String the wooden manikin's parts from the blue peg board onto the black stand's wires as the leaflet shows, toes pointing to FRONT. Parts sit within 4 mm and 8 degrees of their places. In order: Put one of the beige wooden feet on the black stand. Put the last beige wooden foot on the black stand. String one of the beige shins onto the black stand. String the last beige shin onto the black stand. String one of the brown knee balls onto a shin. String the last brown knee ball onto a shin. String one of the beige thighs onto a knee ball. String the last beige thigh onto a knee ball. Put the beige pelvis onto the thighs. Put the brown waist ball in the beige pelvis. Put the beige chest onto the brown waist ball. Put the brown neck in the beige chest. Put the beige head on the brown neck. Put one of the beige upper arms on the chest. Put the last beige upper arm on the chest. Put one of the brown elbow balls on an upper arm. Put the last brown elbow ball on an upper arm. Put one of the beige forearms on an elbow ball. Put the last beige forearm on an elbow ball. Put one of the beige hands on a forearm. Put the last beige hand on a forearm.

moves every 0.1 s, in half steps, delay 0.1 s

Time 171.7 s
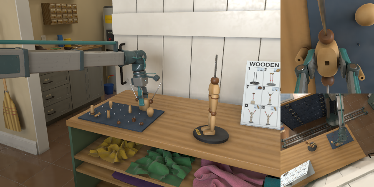C517 R505603549514599494455501411038e478545536

R526450472500512500500
R545436454501520502500
R560424440501528502500
R569412430501532502500
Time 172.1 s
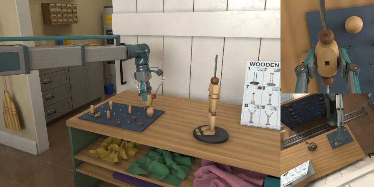C517 R510594544513599493448501415038e482538533

R571410426501534502500
R573408424500534500500
R571408426500534500500
R573408424500532500500
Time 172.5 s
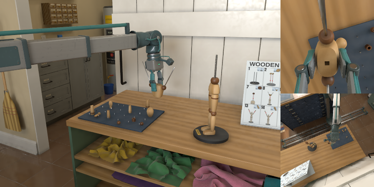C517 R522578531511599491431501427038e494524523

R573408424500532500500
R573408424498532501500
R571408426498534501500
R573408424498534501500
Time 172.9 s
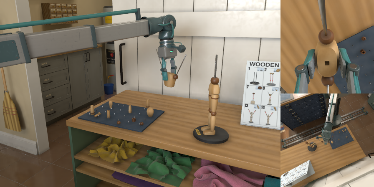C517 R535562518508599490419501442038e507510512

R573408424500534500500
R573408424500534500500
R573408424500534500500
R571408426497532500500
